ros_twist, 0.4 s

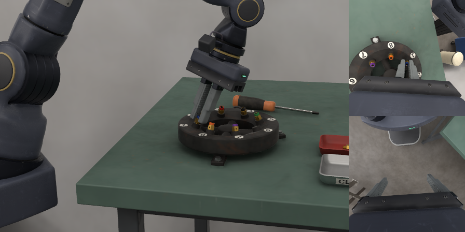R 377 11 295, 0 0 -100, 0 100 0, 110. L 167 519 64, -12 -35 -93, -89 -38 26, 10. Camera 1119 -15 408, -85 43 -30, 45 89 -2

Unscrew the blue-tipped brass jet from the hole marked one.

right_twist: {linear: {x: 0.000, y: 0.000, z: 0.000}, angular: {x: 0.00, y: 0.00, z: 0.00}}
right_gripper: {position: 0.110}
left_twist: {linear: {x: 0.000, y: 0.000, z: 0.000}, angular: {x: 0.23, y: 0.72, z: 1.87}}
left_gripper: {position: 0.008}
